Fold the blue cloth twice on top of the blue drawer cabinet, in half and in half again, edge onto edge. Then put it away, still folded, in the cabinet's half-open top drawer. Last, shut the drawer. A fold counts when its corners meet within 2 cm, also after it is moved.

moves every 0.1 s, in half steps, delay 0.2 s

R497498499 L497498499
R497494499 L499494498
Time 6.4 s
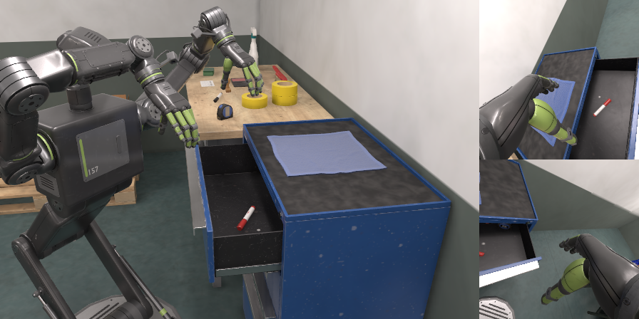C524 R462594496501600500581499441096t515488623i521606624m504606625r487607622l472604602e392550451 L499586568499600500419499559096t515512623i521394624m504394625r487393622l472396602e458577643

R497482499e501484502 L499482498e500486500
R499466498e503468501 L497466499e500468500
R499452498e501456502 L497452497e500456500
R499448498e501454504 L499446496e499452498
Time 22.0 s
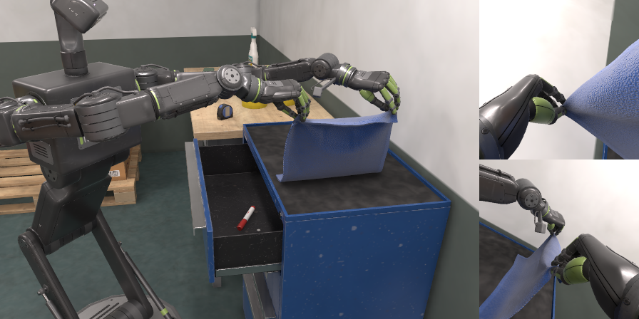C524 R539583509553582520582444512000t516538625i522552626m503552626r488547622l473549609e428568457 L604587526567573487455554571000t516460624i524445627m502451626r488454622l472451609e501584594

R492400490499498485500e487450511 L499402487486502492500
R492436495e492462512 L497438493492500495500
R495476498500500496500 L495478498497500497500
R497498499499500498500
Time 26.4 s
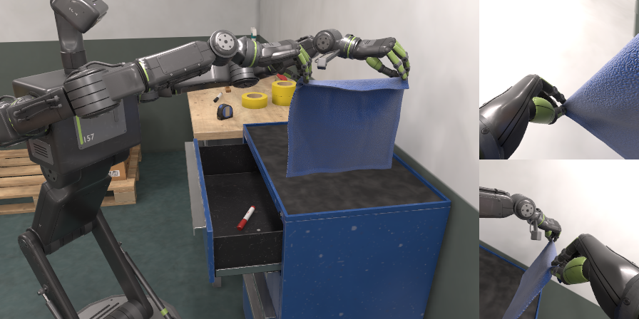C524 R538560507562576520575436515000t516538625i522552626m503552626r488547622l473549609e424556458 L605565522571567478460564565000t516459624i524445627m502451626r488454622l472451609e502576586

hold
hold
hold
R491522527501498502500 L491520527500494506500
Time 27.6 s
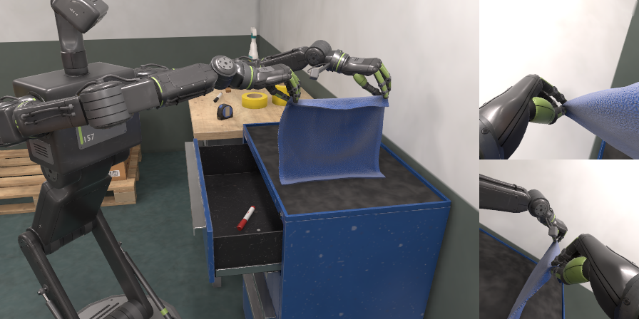C524 R535581529557578525576438520000t516538625i522552626m503552626r488547622l473549609e429564462 L602586544561579489440554558000t516459624i524445627m502451626r488454622l472451609e499583604

R488572552501490504500 L491568550502484521500
R486570553501490502500 L490566553502482521500
R488570552501492502500 L490566551503482520500
R488570552501492504500 L491568549503484520500
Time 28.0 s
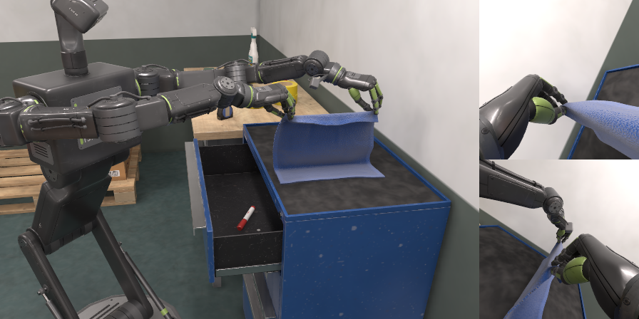C524 R533597540553579530576440525000t516538625i522552626m503552626r488547622l473549609e433573466 L600601556549587497425544550000t516459624i524445627m502451626r488454622l472451609e497586610

R487564545501492504500 L492564546503484520500e496506506
R491540527501494502500 L494538530501490513500e497502503
R494512511 Le501500497
L496496500
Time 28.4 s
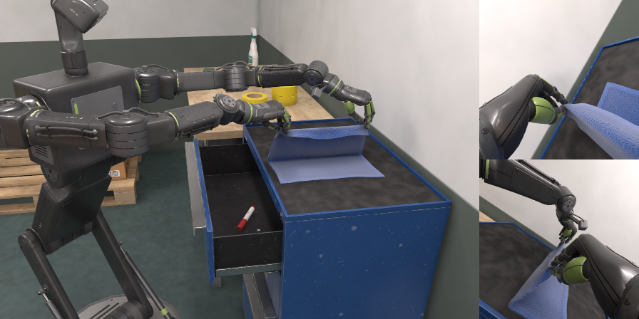C524 R531612551549580533576441529000t516538625i522552626m503551625r488547622l473549609e436584472 L598616566535593504414531541000t516459624i524445626m502451626r488454622l472451609e495589613

hold
hold
hold
R496498500
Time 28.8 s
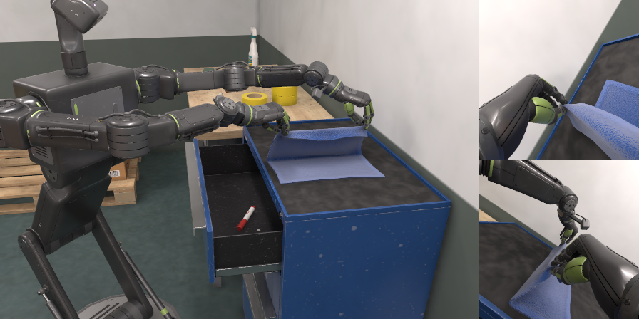C524 R531613551549580533575441530000t516538625i522552626m503551625r488547622l473549609e436585473 L598617567535594503414531541000t515459624i524445626m502451626r488454622l472451609e495588614

hold
hold
hold
hold
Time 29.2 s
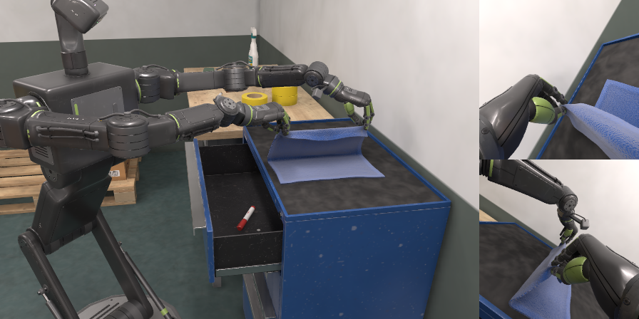C524 R532613551549580533575441530000t516538625i522552626m503551625r488547622l473549609e436585473 L598617567535594503414531541000t515459624i524445626m502451626r488454622l472451609e495588614

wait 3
R498512484497502503500 L499504485499510492500
R500528468495504508500e499504496 L501510474498520484500
R502534461493504509500e497514493 L501514470497524480500
R500534461493504509500e497518493 L501514470494524479500
